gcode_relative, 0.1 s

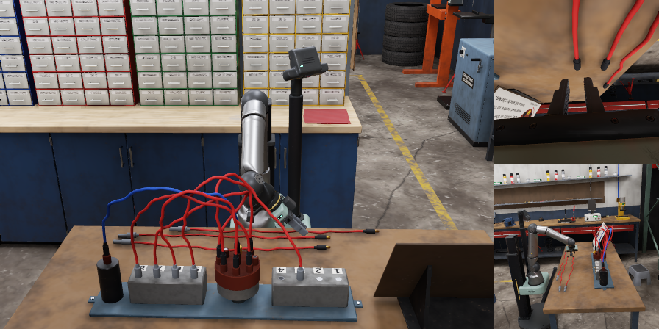R 419 151 75, -2 70 -71, -100 -5 -2, 21. Base. Camera 1818 38 917, -91 -4 -41, -3 100 -2

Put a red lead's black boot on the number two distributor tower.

G4 P0
